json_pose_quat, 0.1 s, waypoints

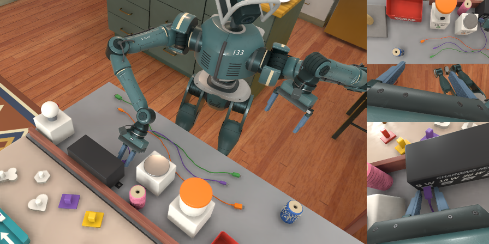R 602 -195 50, 63 -14 -77, -21 -98 0, 31. L 395 303 381, 24 -12 -96, -42 -91 1, 110. Base. Camera 1220 213 1097, -65 -20 -73, -40 91 12
{"right": {"position": [0.602, -0.195, 0.050], "rotation": [0.038, 0.934, -0.100, 0.340], "gripper": 0.031}, "left": {"position": [0.395, 0.303, 0.381], "rotation": [0.033, 0.967, -0.213, 0.133], "gripper": 0.110}, "base": [0.000, 0.000, 0.000]}

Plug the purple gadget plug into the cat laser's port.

{"right": {"position": [0.585, -0.181, 0.100], "rotation": [0.023, 0.938, -0.059, 0.342]}, "left": {"rotation": [0.040, 0.967, -0.215, 0.134]}, "base": [0.000, 0.000, 0.001]}
